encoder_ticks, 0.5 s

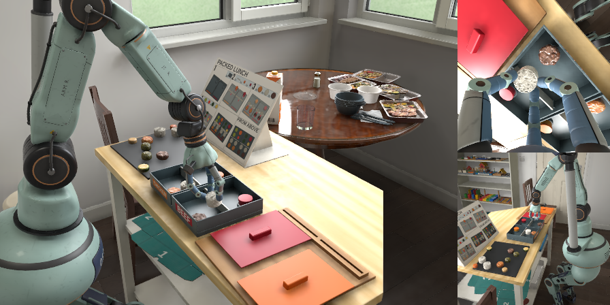R joints -11 4 133 -29 26 -88, 352 25 85, 19 -15 -97, -54 81 -22, 28, tips 0 -39 148, 12 8 146, -11 8 146. Torso joints 205. Base. Camera 196 -1033 752, 18 88 -45, 98 -20 0
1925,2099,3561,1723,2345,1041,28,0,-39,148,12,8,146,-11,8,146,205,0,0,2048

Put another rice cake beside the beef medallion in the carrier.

1927,2145,3595,1579,2255,1217,13,0,-36,147,10,4,145,-9,6,145,205,0,0,2048
